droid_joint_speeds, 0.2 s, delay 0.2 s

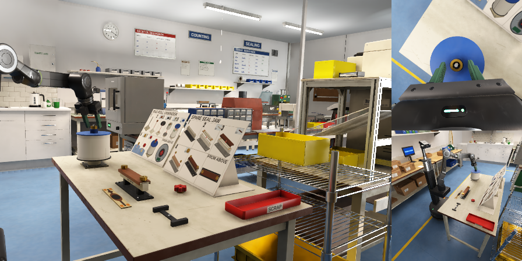R joints -41 25 65 0 65 0, 553 338 199, 32 27 -91, 65 -76 0, 54. Torso joints 265. Base. Camera 153 -1117 350, 56 82 -11, 83 -56 3

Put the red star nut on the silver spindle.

[0.10, -0.12, -0.17, 0.00, 0.30, -0.11, 0.51, 0.000, 0.000, 0.000, 0.00]
